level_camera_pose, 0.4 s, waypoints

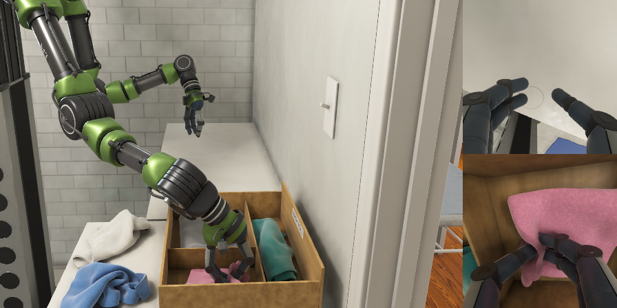R 4 564 853, 11 99 1, -99 11 -7, 1, tips 0 -11 144, 12 7 145, -12 8 146. L -126 484 1667, 2 100 -3, 48 -4 -88, 29, tips 0 24 145, 12 -23 146, -12 -23 147. Base. Camera 602, 0 32 95, 100 -1 0
R501641463511599501401511493001t500500500i500500500m500500500 L468621667502600497548496412029t500500500i500500500m500500500 B500500500

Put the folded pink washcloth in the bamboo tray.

R501641463511599501401511493030t500486502i500517502m500516501 L468621667502600497548496412030
